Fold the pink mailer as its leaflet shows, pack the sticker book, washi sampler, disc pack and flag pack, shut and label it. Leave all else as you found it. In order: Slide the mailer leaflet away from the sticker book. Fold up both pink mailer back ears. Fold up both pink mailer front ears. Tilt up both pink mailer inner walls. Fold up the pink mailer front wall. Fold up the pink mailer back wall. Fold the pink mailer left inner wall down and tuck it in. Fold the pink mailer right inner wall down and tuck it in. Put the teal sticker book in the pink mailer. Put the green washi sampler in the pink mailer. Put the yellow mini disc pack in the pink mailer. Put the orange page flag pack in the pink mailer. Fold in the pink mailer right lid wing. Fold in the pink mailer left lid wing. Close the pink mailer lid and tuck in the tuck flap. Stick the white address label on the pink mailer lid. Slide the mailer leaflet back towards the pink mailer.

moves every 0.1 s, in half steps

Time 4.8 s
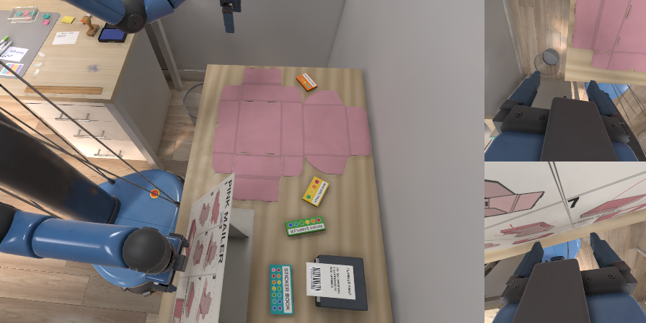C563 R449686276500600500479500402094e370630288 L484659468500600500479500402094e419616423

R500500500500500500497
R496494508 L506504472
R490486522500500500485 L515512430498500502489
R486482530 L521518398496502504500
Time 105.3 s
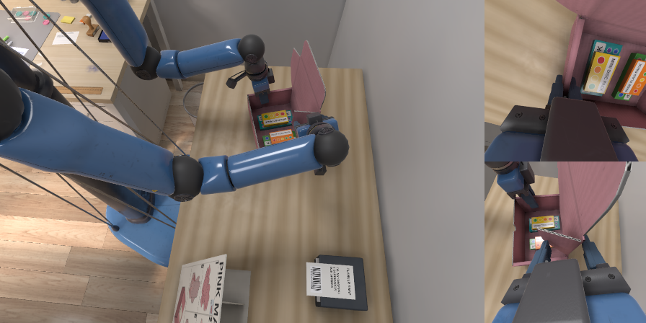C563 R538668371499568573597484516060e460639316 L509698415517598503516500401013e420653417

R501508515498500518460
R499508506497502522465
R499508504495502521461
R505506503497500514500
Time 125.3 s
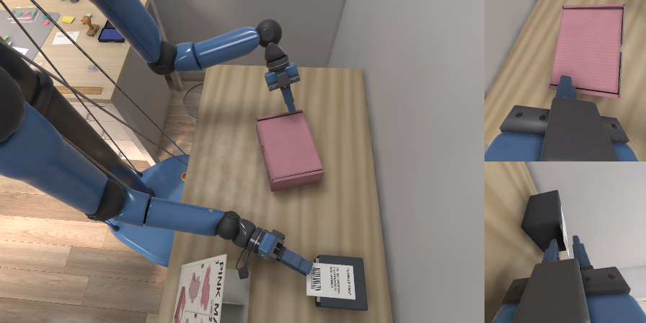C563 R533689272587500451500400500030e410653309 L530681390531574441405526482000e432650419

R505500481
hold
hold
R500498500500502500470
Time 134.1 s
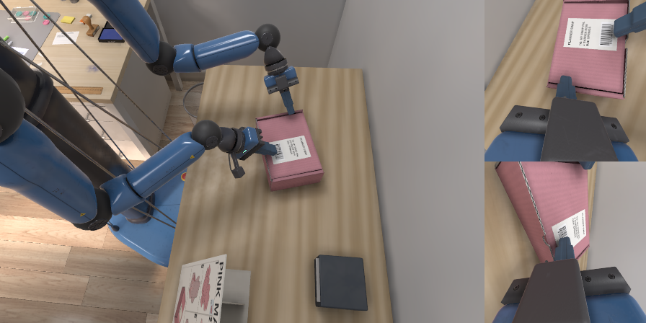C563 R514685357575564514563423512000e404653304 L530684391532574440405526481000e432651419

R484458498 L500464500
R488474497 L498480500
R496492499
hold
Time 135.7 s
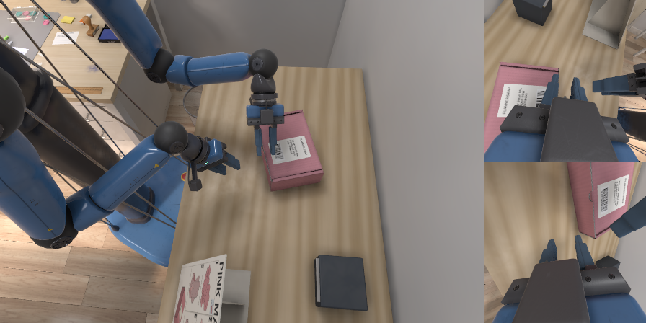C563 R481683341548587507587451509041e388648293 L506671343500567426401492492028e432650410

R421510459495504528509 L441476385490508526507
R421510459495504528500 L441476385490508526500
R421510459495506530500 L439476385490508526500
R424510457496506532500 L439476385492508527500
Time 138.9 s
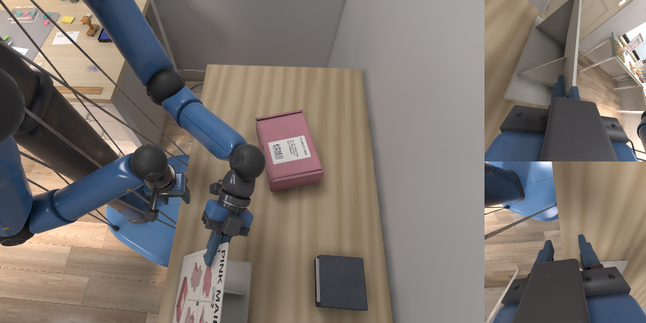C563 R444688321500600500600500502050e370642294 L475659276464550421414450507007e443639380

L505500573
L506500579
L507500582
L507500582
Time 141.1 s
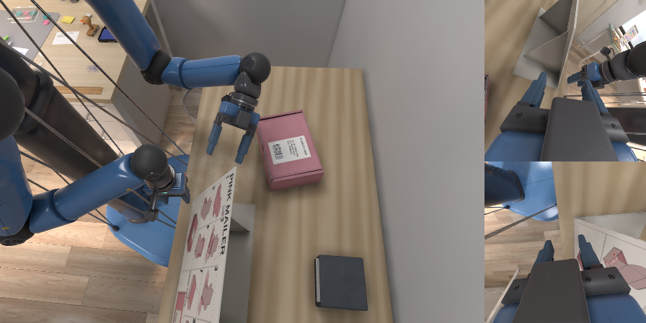C563 R444688321500600500600500502050e370642294 L480657338464549421415449507070e429651410

L503496523
L501498506
hold
hold
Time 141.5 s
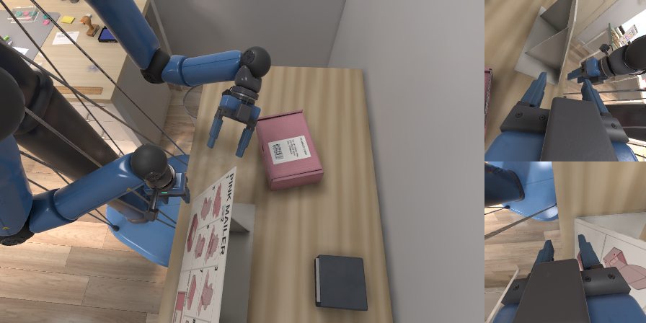C563 R444688321500600500600500502050e370642294 L480657341464549421415449507070e429651411

hold
hold
hold
hold
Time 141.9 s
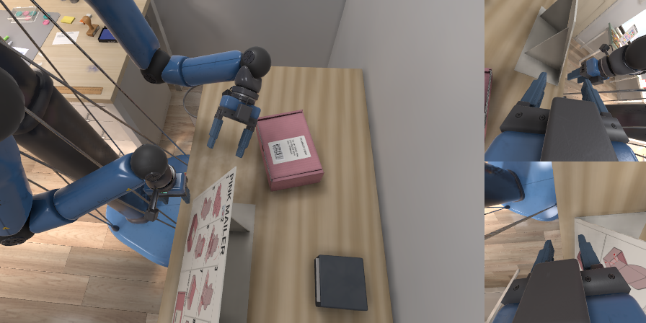C563 R444688321500600500600500502050e370642294 L480657341464549421415449507070e429651411

hold
hold
hold
hold
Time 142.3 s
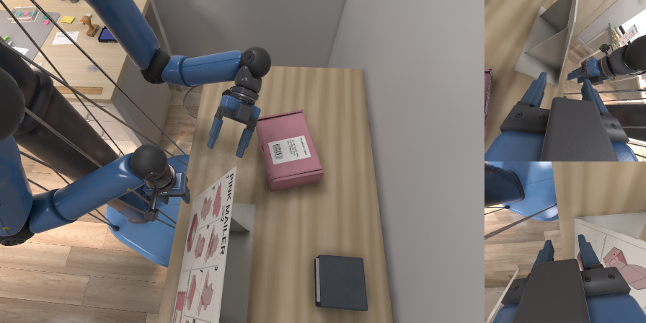C563 R444688321500600500600500502050e370642294 L480657341464549421415449507070e429651411

done
